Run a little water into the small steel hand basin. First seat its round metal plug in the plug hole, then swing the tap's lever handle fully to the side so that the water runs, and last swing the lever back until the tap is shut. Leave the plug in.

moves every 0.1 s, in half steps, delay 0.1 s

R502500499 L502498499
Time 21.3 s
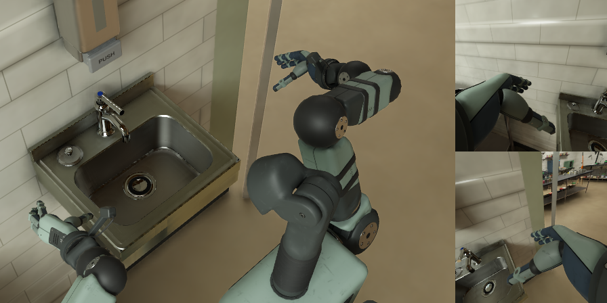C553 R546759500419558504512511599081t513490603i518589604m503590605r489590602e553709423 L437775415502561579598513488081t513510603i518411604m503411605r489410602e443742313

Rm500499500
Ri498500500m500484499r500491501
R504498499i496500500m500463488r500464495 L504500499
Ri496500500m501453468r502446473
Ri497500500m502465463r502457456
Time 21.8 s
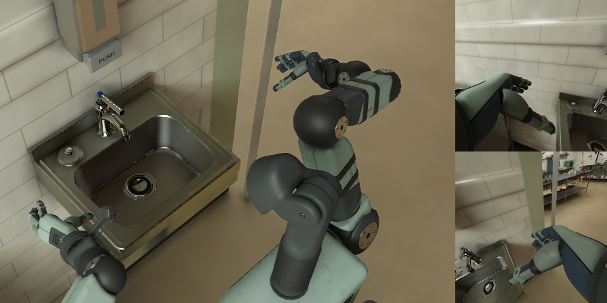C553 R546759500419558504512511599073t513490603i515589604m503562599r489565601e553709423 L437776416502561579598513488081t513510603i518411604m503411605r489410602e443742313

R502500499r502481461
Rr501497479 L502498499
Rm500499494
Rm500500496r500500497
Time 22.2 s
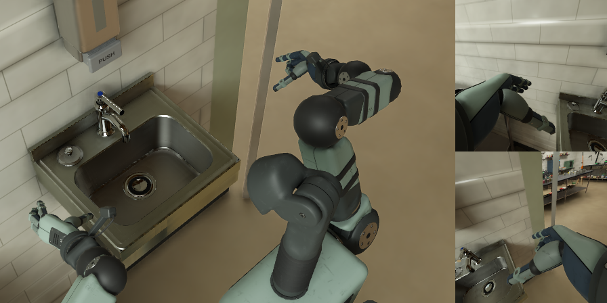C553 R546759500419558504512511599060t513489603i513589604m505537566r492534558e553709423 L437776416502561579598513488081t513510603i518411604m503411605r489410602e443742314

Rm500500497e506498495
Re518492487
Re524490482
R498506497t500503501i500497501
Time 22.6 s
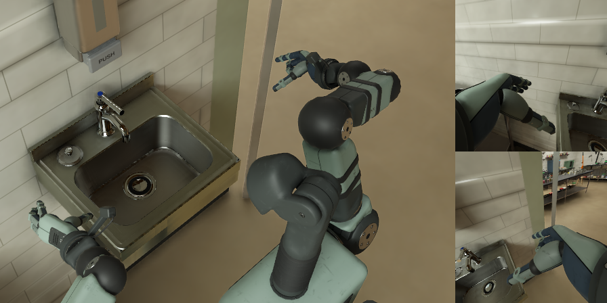C553 R545759500419558504512511599061t513489603i513589604m505537563r492534556e555708422 L437775416502561579598513488081t513510603i518411604m503411605r489410602e443742313

R488520497498498497500t500507501i500494501e494502499
R472538499497496492500t500510501i500491501
R457556500496496491500t500511500i500490500
R448570497496496488500t500510500i500490500
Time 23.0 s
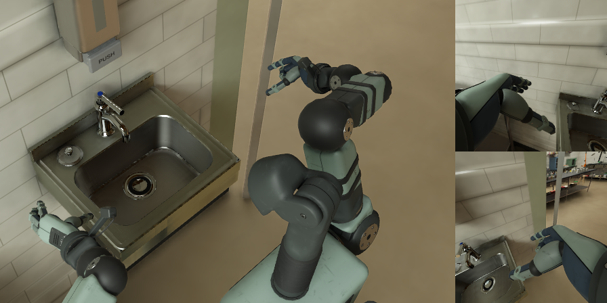C553 R541766499421561501510512599048t513498605i513581605m505536563r491534555e555708421 L437775415502561579598513488081t513510603i518411604m503411605r489410602e443742313

R442576496495494486500t500510500i500490500
R439580496495494486500t500511500i500489500e444530519
R439584496495494486500t500507500e462522513
R439582496494494485500t500510499i500490499m500500499r500500499e480514510
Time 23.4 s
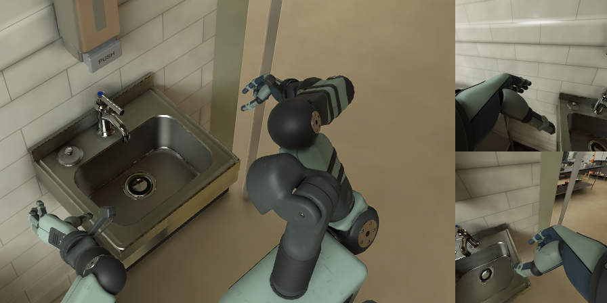C553 R527783499427569495508515599029t513510605i513567605m505536563r491534555e543714425 L436775416502561579598513488081t513510603i518411604m503411605r489410602e443742313

R438580494492494486500t500498500i499500500r501500500e485512514
R434574492494492489500t499500500i500498500r500500501e485512516
R429570486497492490500t500502500r500500501e485514514
R423562478498492491500t501515498i502485498m500500499r500500499e486512508
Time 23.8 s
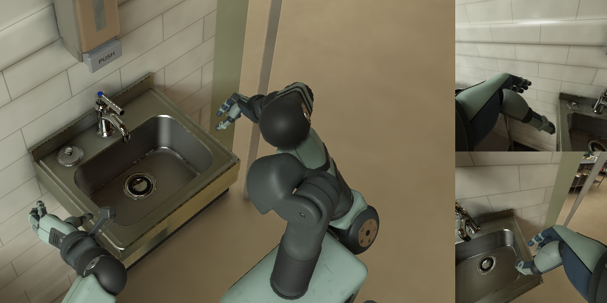C553 R512801498435575487504520598025t512513604i513563605m505536562r492534556e540717428 L437776415502561579598513488081t513510603i518411604m503411605r489410602e443742313

R417552467499492496500t500501500i500500501m500500501r500500499e486510505
R415536457502492499500t500501500i499500500m500500501e490506497
R414520450503492500500t500495501i499506501r500500501e495500494
R415504444505492504500e501496492
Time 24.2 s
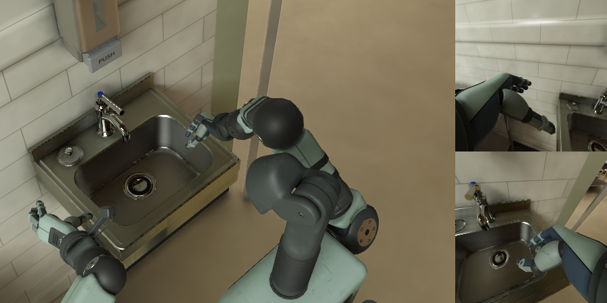C553 R493812490438577484498520598017t513518604i513560605m505536562r492534555e537719429 L436776416502561579598513488081t513510603i518411604m503411605r489410602e443742313

R419492439506492508500t500499500e506494491
R422482436507492512500e508494494
R424476437507492512500e509494498
R424476442508492511500e502500509
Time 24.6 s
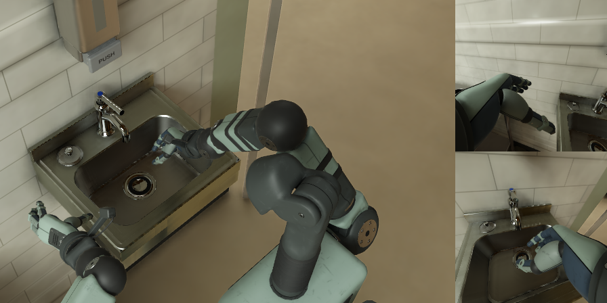C553 R474810477434573483491515599020t513517604i513562606m505536562r492534556e538717427 L436776415502561579598513488081t513510603i518411604m503411605r489410602e443742313

R415480451508492511500e491510522
R412488466507492510500e482524539
R409498486506492505500e473538553
R412508506506492501500e463550551
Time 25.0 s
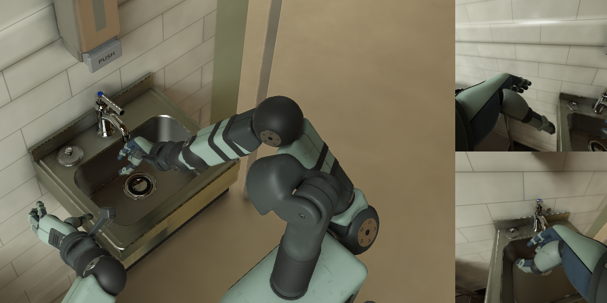C553 R455806467430570483485508598020t513517604i513562606m505536562r492534556e537719431 L437776415502561579598513488081t513510603i518411604m503411605r489410602e443742314

R418520524504494499500e453556533
R426526538504494495500e451562527
R435528547502494493500e460568540
R443530551502496493500e464572542
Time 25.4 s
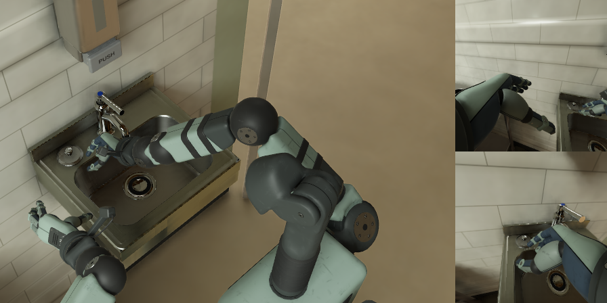C553 R436811474434573482480506598020t513517604i513562606m505536562r492534556e528731440 L436776415502561579598513488081t513510603i518411604m503411605r489410602e443742314

R449530556502498493500e462574529
R459526549502498496500
R471518535502498496500
R484508519
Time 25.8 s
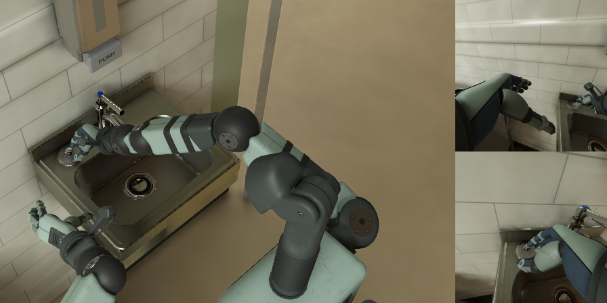C553 R426818485438576481478506597020t513517604i513562606m505536562r492534556e521745446 L436776416502561579598513488081t513510603i518411604m503411605r489410602e443742313

R495500506
R503498500
hold
hold
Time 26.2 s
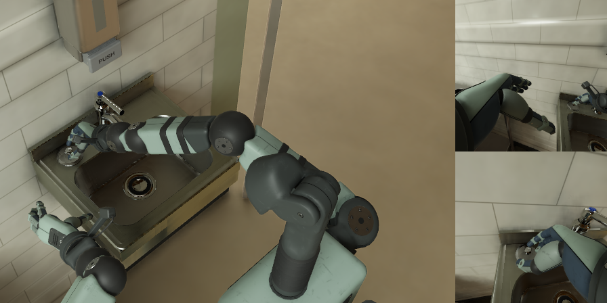C553 R424819486438577482477505597020t513517604i513562606m505536562r492534556e519749447 L437775415502561579598513488081t513510603i518411604m503411605r489410602e443742313

hold
hold
R506496501
hold
hold
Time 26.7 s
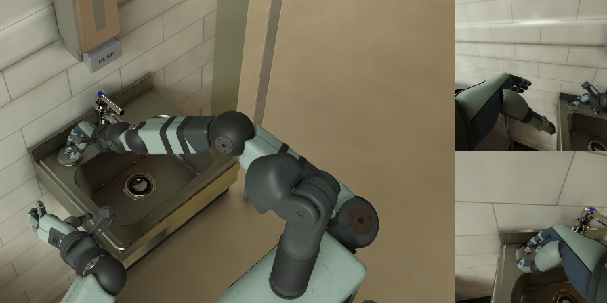C553 R424819486438577482477505597020t513517604i513562606m505536562r492534556e519749447 L436776415502561579598513488081t513510603i518411604m503411605r489410602e443742313

hold
R498508511500506500500
R492520526500512500500
R488534534500514500500
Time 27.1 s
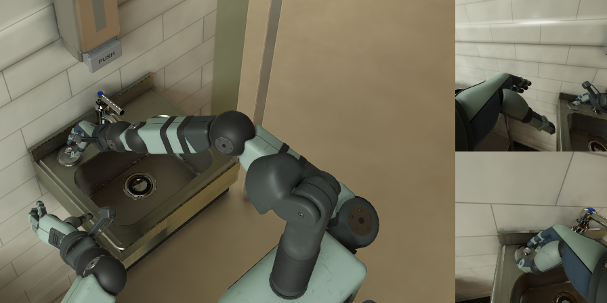C553 R424819487438577483479505598020t513517604i513562606m505536562r492534556e519751447 L437775415502561579598513488081t513510603i518411604m503411605r489410602e443742313

R488544537500516500500
R493542523500512500500
R500530510
R504514502
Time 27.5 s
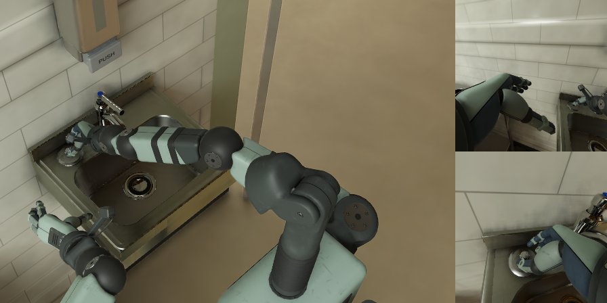C553 R420828494437577489489505599020t513517604i513562606m505536562r492534556e514764447 L436776416502561579598513488081t513510603i518411604m503411605r489410602e443742313

hold
hold
hold
R502498496t500502500i500497500
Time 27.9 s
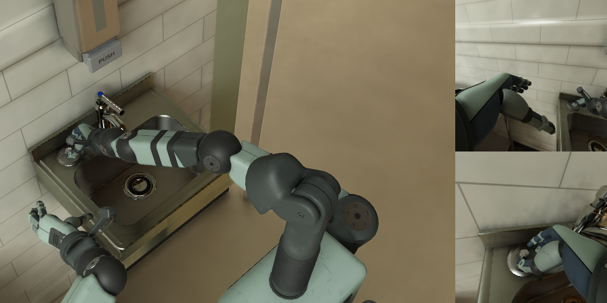C553 R420830495437577489489505599020t513517604i513562606m505536562r492534556e514766447 L437775415502561579598513488081t513510603i518411604m503411605r489410602e443742313

R502498493t500505500i500494500
R504498495
Rt500504500i500494499
Rt500504500i500494500
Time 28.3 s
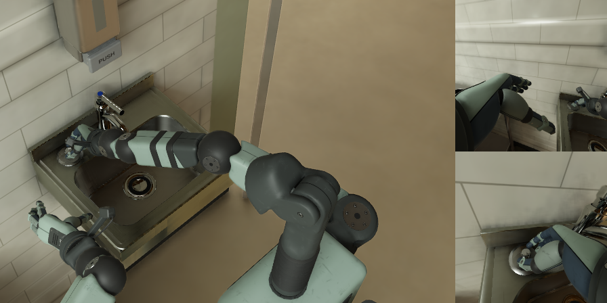C553 R420830494437577489489505599014t513520604i513557606m505536562r492534556e514765447 L436776415502561579598513488081t513510603i518411604m503411605r489410602e443742313

Ri500495500
Rt499504500i500495500
Rt500503499i501496498r500500499
Rt501509497i502490496m500500498r500500498
Rt502515495i503484494m500500497r500500497
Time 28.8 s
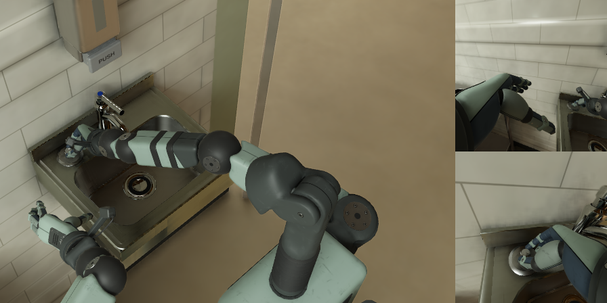C553 R420830494437577489489505599009t513523605i513553606m505536562r492534556e514765447 L437776415502561579598513488081t513510603i518411604m503411605r489410602e443742313

Rt501516495
Rm500500497r500500498
Rm500500497r500500498
R504494499t502516495i501485494r500500498
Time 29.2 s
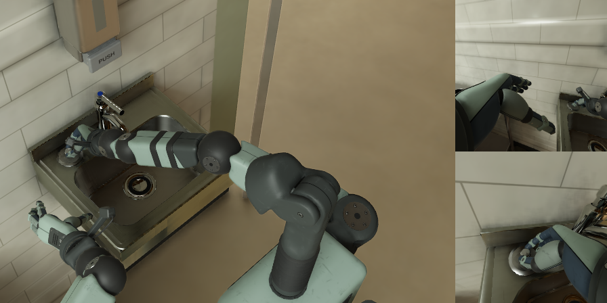C553 R420830494437577489489505599007t513524604i514551605m505537559r492534553e514765447 L436776415502561579598513488081t513510603i518411604m503411605r489410602e443742313

R506482495m500500497r500500498
R514468489
R533460475500494500500m500500498r500500498
R554462462500488500500m500500498r500500498
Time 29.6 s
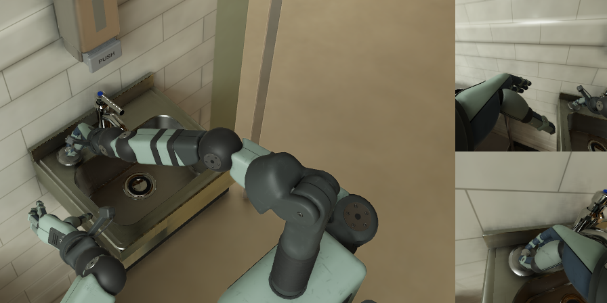C553 R421827493437577489490505599007t513524604i513551605m505537556r492534550e515761446 L436776416502561579598513488081t513510603i518411604m503411605r489410602e443742313

R573474450500482500500
R585488440498476501500
R590498440498474501500m500501499r500501499
R592504446500474500500
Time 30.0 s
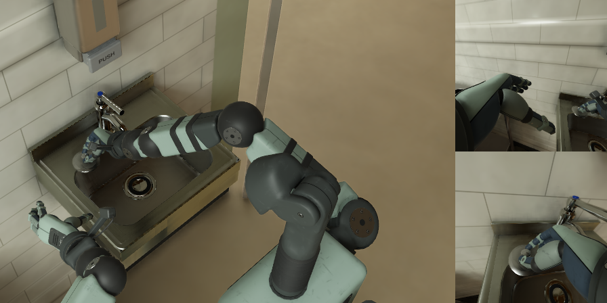C553 R435821482438576482477505597007t513524604i513551605m505537554r492534549e525741448 L437775415502561579598513488081t513510603i518411604m503411605r489410602e443742313

R591522461500472500500e544470522
R590540482499470498500
R578558511499470498500m500500499r500501499
R564572534498472501500
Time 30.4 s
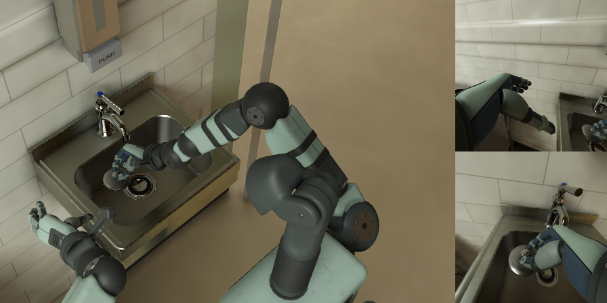C553 R455826474443577469458505590008t513524604i513551605m505538553r492535548e535734454 L437776415502561579598513488081t513510603i518411604m503411605r489410602e443742313

R548578547498476501500
R536576551500480500500
R519566546500486500500
R506558541500492500500
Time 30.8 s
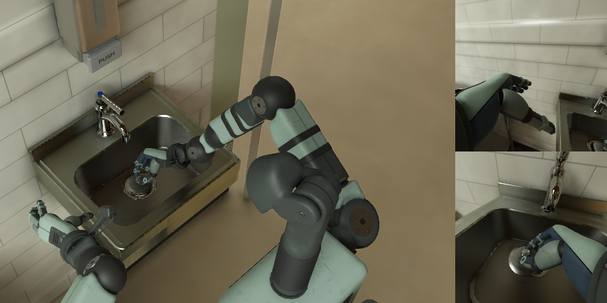C553 R466843483450576459442505581008t513524604i513551605m505538552r492536547e540747468 L437776416502561579598513488081t513510603i518411604m503411605r489410602e443742313

R497548535
R490542530
R488534524
R490526520
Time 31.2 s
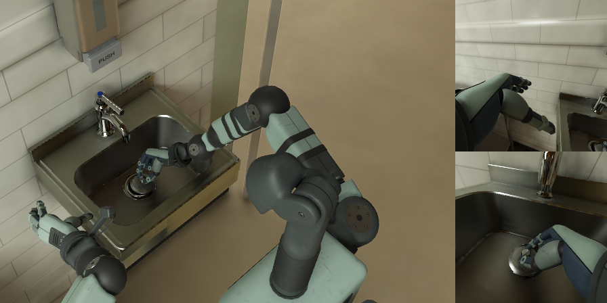C553 R466854491452577457439505579008t513524604i513551605m505538552r492536547e539760473 L437775415502561579598513488081t513510603i518411604m503411605r489410602e443742313

R496512511
hold
hold
hold
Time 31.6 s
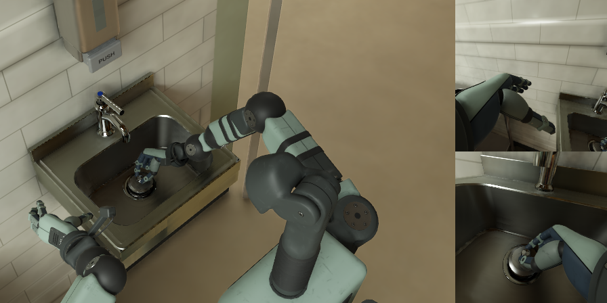C553 R464858494452577457439506579008t513524604i513551605m505538552r492536547e538765474 L437776416502561579598513488081t513510603i518411604m503411605r489410602e443742313

hold
hold
R500498497
hold
hold
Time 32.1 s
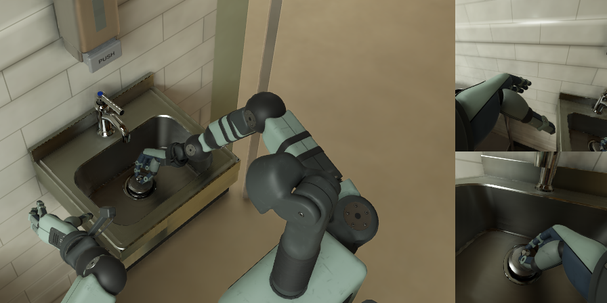C553 R464858493452577457439505579008t513524604i513551605m505538552r492536547e538765474 L437776416502561579598513488081t513510603i518411604m503411605r489410602e443742313

hold
R499504498
R496510498
R499512498
R503508500
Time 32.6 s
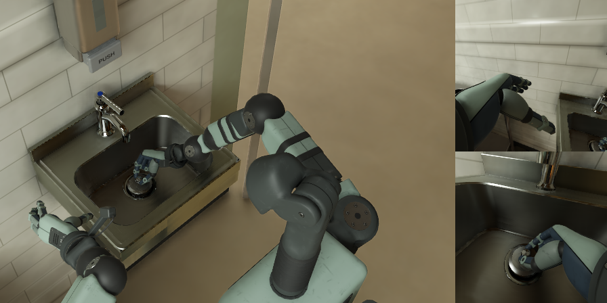C553 R463859493452577457439505579008t513524604i513551605m505538552r492536547e537766474 L437775415502561579598513488081t513510603i518411604m503411605r489410602e443742313

R503504500
hold
hold
Rt502512496i502489496
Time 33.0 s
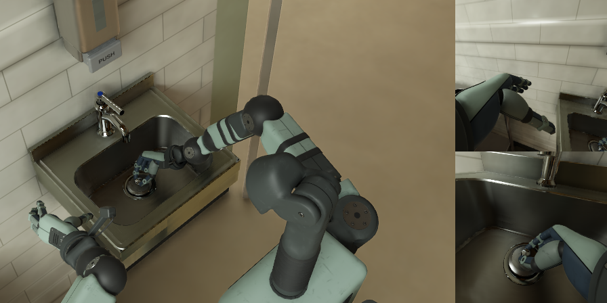C553 R463861493452577457439505579008t513524604i513551605m505538552r492536547e537767474 L437775415502561579598513488081t513510603i518411604m503411605r489410602e443742313

R502496499t501504499i501496499
Rt500499500i500501500
R502494499
R503484498t500499500
R503476500t500499500i500501500
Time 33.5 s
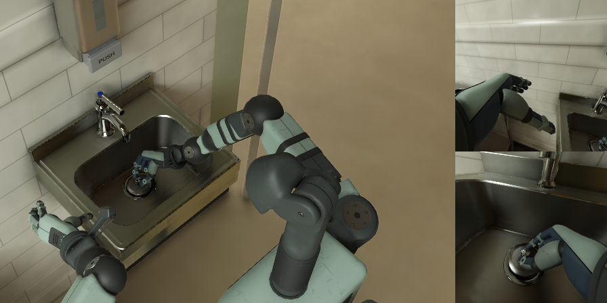C553 R463860493452577457439505579010t513522604i513553605m505538552r492536547e537767474 L437776416502561579598513488081t513510603i518411604m503411605r489410602e443742313

R497478512t500497500i500503500
R493484523t500495500i500506500m500499502r500499502
R494500519t500497500m500500505r500499504
R498514511m500500506r500500505
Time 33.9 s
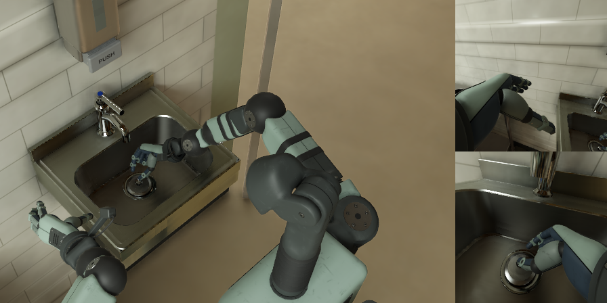C553 R462856496452577457439505579016t513519604i513557605m505537553r492535548e538765474 L437775415502561579598513488081t513510603i518411604m503411605r489410602e443742313

R502518506i500502500m500500505r500499505
R504520502m500500505r500499504
R504520499m500500502r500499503
R505524496m500500502
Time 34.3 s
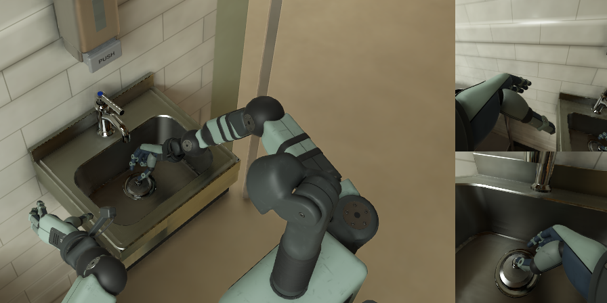C553 R462859498452576457439505579018t516517604i513560605m505537560r492534554e538769474 L437775415502561579598513488081t513510603i518411604m503411605r489410602e443742313

Rt495501501
R502520496t492501501r500500501
Rt489501501m500500501
Rt488501500
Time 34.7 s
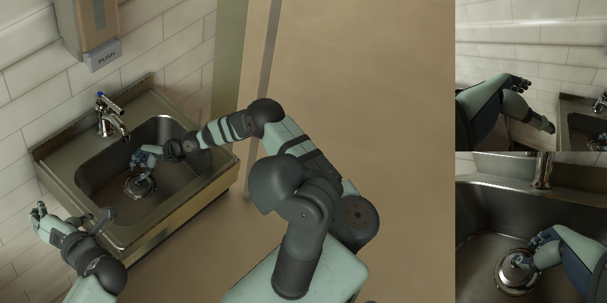C553 R462860498451576457438505579018t521518605i513560605m505537561r492534555e538770475 L437775415502561579598513488081t513510603i518411604m503411605r489410602e443742313

R504514495t486500500i500501500
R504504495t485499499
R502490496t483499499
R503470498t483498499
R508452494503502500500
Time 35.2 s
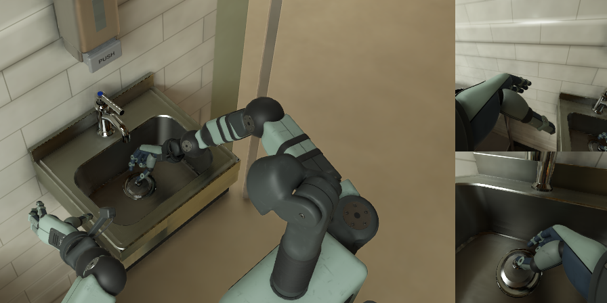C553 R461859497452576457439506579017t513519605i513561605m505537562r492534556e538769474 L436776415502561579598513488081t513510603i518411604m503411605r489410602e443742313

R523438477501512504500t500499500
R544432459499522506500t508500501
R552428453499530506500t510500501
R551426454499534506500
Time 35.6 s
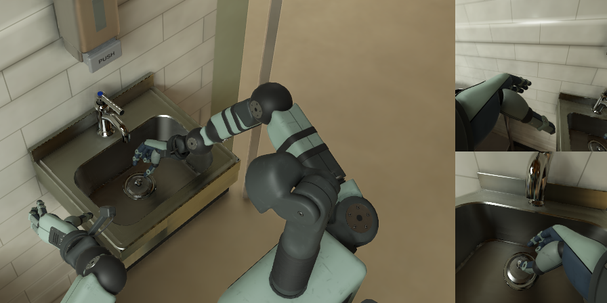C553 R466847493446575462446504584019t506518604i513561605m505537562r492534556e541754472 L437775416502561579598513488081t513510603i518411604m503411605r489410602e443742313

R537422462498534504500t503500500
R521414474498534504500
R508406484499534506500
R502404489499534506500e503428428
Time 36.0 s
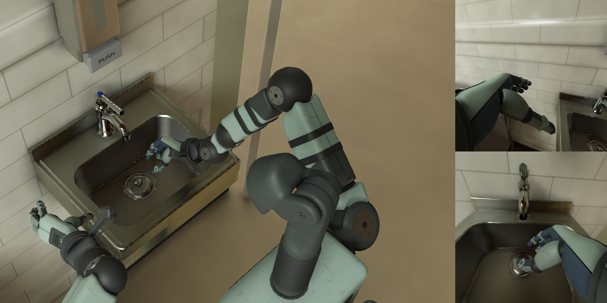C553 R473829486435572477470504595019t512518605i513561605m505537562r492534556e547734464 L437775415502561579598513488081t513510603i518411604m503411605r489410602e443742313

R498400491499534506500e501434419
R498404494499534506500e500444420
R489416506499536506500e492464430
R477430520498536507500e480484447
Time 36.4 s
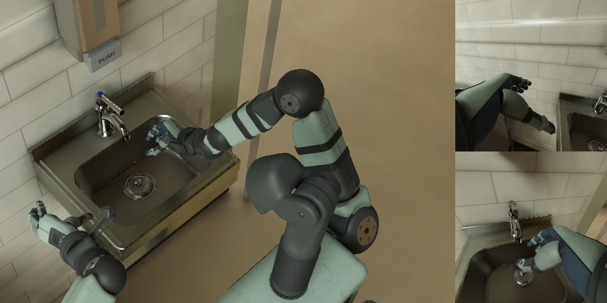C553 R472807485428569495496503600019t512517605i513561605m505537562r492534556e549719447 L437775415502561579598513488081t513510603i518411604m503411605r489410602e443742313

R461452537496536505500e461506469
R447472553498534504500
R443492558499530506500
R448504554499524506500
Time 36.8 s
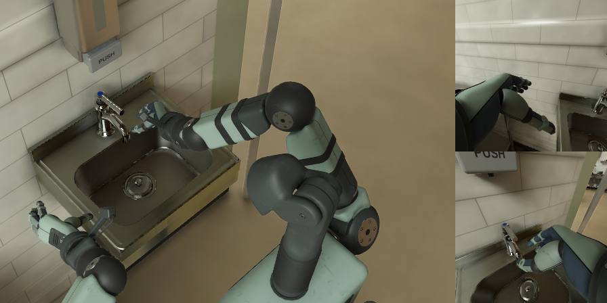C553 R464796493426566513522505597019t512517605i513561605m505537562r492534556e541719439 L437775415502561579598513488081t513510603i518411604m503411605r489410602e443742314

R460514543500514503500
R474520532501506502500
R485520524501502502500
R489516516
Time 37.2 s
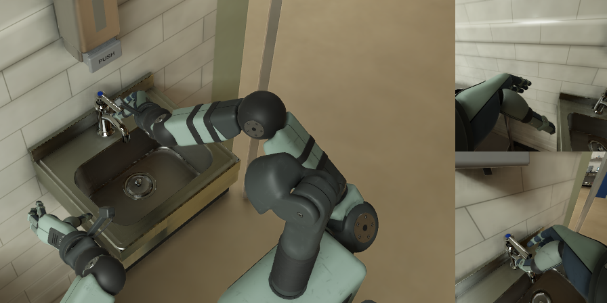C553 R454798503427565522534506594019t512517605i513561605m505537562r492534556e531729442 L436776415502561579598513488081t513510603i518411604m503411605r489410602e443742313

R493510508
hold
hold
hold
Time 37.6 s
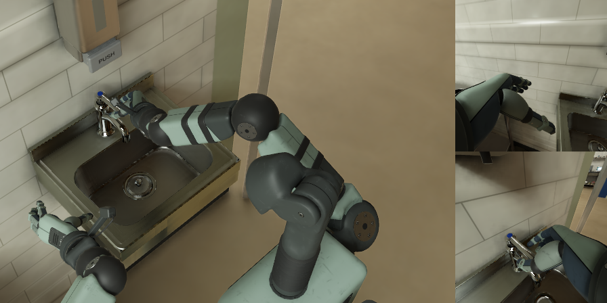C553 R451801505427564522534506594019t512517605i513561605m505537562r492534556e529732443 L436776415502561579598513488081t513510603i518411604m503411605r489410602e443742313

R506498501
hold
R506498501
R507498502
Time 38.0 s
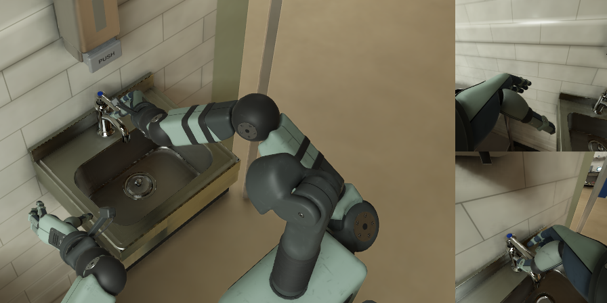C553 R452801505427564522534506594019t512517605i513561605m505537562r492534556e529732443 L437775415502561579598513488081t513510603i518411604m503411605r489410602e443742313

hold
hold
hold
R509500506500494500500t500504500i499497500
R517498512502486499500t501503500i500499500
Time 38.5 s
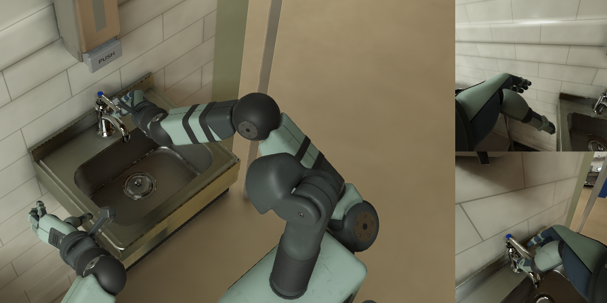C553 R452801506427564522534506594019t512517605i513561605m505537562r492534556e529732443 L437776415502561579598513488081t513510603i518411604m503411605r489410602e443742313

R524498522503476498500t501508499i501493499m500500499r500500499
R527498532505470496500t501514496i502488497m500500497r500500497
R527496539505468496500t501518495i502485496
R521496544506468498500m500500497
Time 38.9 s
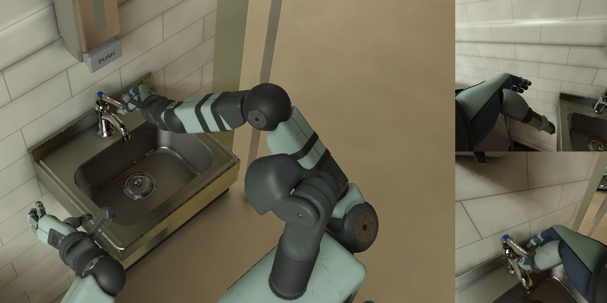C553 R455801509425566512518503598011t513522604i514554604m505537561r492534555e536729449 L436776415502561579598513488081t513510603i518411604m503411605r489410602e443742313

R513496548506468498500t501513496i501493498m500500497r500500498
R510494550506468498500t501506499i500500501r500500498
R503494550507468500500t501504499i499502501m500500498r500500498
R497494552507468500500t501501500i499504501m500500498r500500498
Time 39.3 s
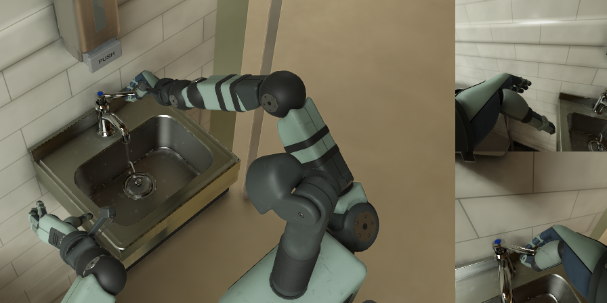C553 R458801518426567496494499600002t512527603i515548603m505537557r492534552e543732459 L436776415502561579598513488081t513510603i518411604m503411605r489410602e443742313

R490494550506470498500t501500500i499504501m500500498
R485494546504474499500t501500500i499505501m500500499r500501499
R483496538503486500500t500497500i499505501m500498504r500499505
R483498528t500499500i499504501m500499504r500499505
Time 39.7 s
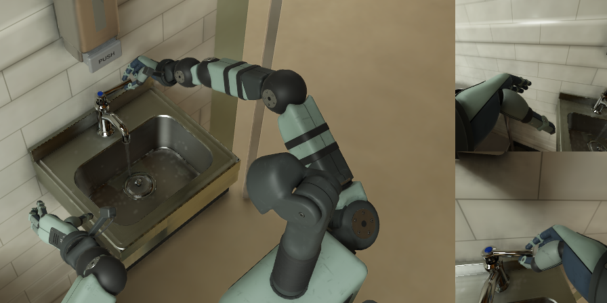C553 R455801528430569483472495596009t512523604i513552604m506537555r492534550e544741468 L437775415502561579598513488081t513510603i518411604m503411605r489410602e443742313

R488496514501498502500m500499504r500500505
Rt503507500
Rt505510500m500500502
R502500499500500500500t505512499m500500502
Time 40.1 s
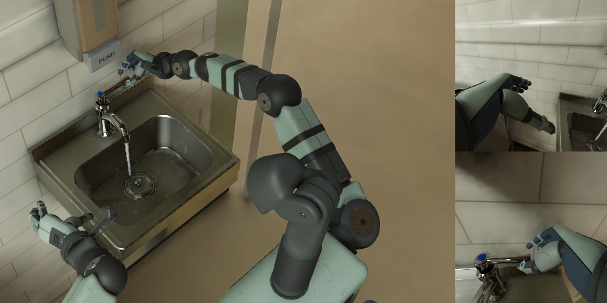C553 R453801531430569481469494595019t509514605i513557605m506535559r492534555e543746470 L437775415502561579598513488081t513510603i518411604m503411605r489410602e443742313

Rt506513499
Rt506513498m500501501
Rt506513498
Rt506514498m500501501
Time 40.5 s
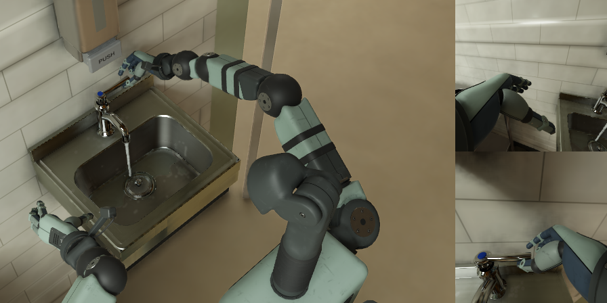C553 R453801531431570481468495595016t510517605i513557605m506535561r492534556e543746470 L437775415502561579598513488081t513510603i518411604m503411605r489410602e443742313

Rt506514497
R498494504t507515497
R498494504
Rt507515497
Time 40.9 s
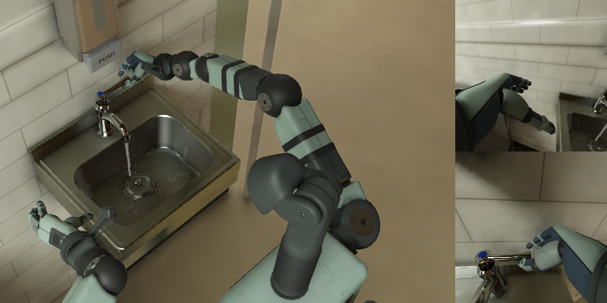C553 R453801530431570481468495595015t511519605i513557605m506536562r492534556e543746470 L437775415502561579598513488081t513510603i518411604m503411605r489410602e443742313

Rt507516496
hold
Rt508517496
Rt508517496
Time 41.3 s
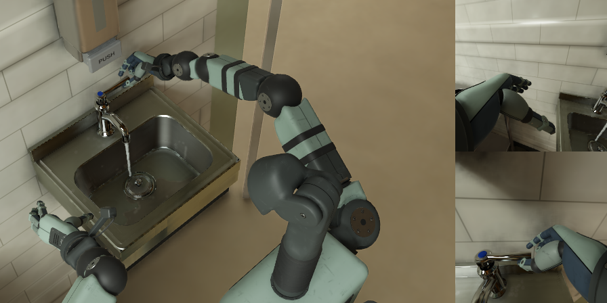C553 R453802530431570480468495595015t511519605i513557605m506536562r492534556e543746470 L437775415502561579598513488081t513510603i518411604m503411605r489410602e443742313

Rt508517496
Rt508518496
Rt508518495
Rt508519495
